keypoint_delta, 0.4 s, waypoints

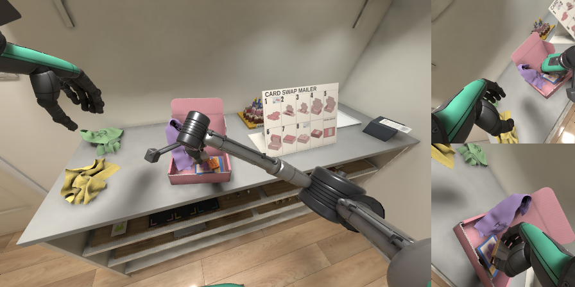R -58 367 350, 22 97 11, -44 0 90, 34, tips 15 23 124, 21 72 125, 3 73 125, -12 69 121, -28 69 109. L -273 158 267, -1 100 0, -10 0 -99, 51, tips 15 -14 124, 21 -80 125, 4 -81 125, -13 -81 122, -28 -83 109. Base. Head -6 33. Camera 493, 1 66 75, 100 -1 0

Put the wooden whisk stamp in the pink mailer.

R495550531492500511508500485t501527491i500485496m501492498r500497500l500500500 L501500500499499496500499505t500500500i500500500m500500500r500500500l500499500 B500500500 E501500
